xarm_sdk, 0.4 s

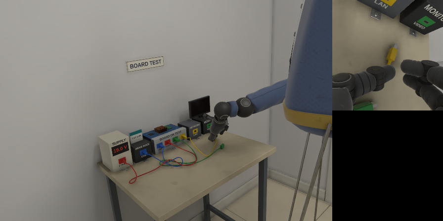R 629 -457 50, 42 -52 -74, -18 -85 49, 9, tips 0 0 170, 15 27 160, -15 37 178. Base. Camera 53 648 585, 60 -74 -29, -79 -60 -10
arm.set_servo_cartesian([629.0, -456.9, 50.0, 146.3, -26.9, 4.9])
arm.set_gripper_position(49)
arm.move_thumb(0.0, 0.5, 169.8)
arm.move_index(15.2, 27.1, 160.0)
arm.move_middle(-15.2, 36.5, 178.3)
base.move(0.0, 0.0, 0.0)

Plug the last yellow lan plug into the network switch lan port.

arm.set_servo_cartesian([650.2, -469.6, 36.9, 146.4, -26.9, 4.6])
arm.move_thumb(0.0, 0.2, 169.4)
arm.move_index(15.2, 27.4, 160.2)
arm.move_middle(-15.2, 36.6, 178.2)
